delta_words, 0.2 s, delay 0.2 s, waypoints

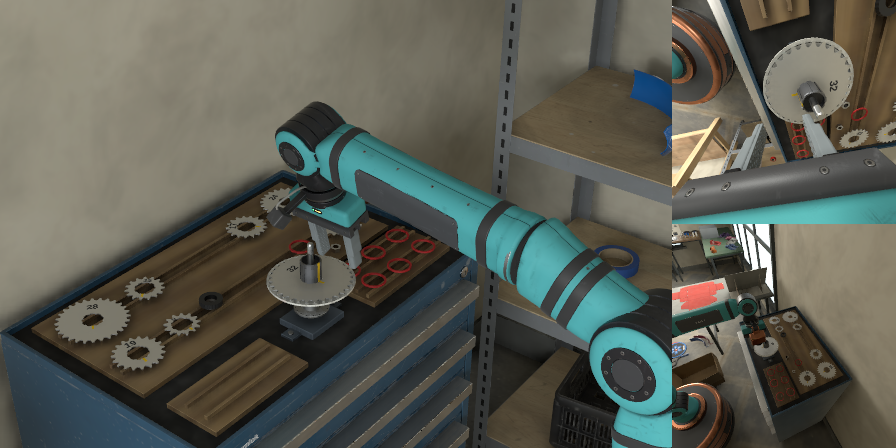R -3 931 1437, 16 97 19, -78 0 62, 51. Camera 1073, 0 52 85, 100 1 0

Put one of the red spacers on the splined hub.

R right 49 down 26 away 74 tipnear 4 tipleft 3 close 3
